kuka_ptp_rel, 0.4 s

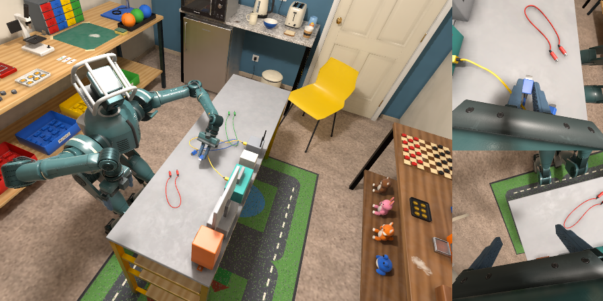R joints -5 124 31 106 -50 101 -149, 339 -340 262, 0 0 -100, 0 100 0, 110. L joints 100 53 -98 98 -55 68 -58, 462 144 79, -7 -58 -81, -99 12 0, 20. Torso joints 246. Base. Camera 845 -765 1160, -19 67 -72, 92 38 11

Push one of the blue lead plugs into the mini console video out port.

L: PTP_REL {A1 5.08, A2 -3.12, A3 -6.15, A4 6.35, A5 -16.91, A6 -16.43, A7 40.22}
L: GRIP(10.8)
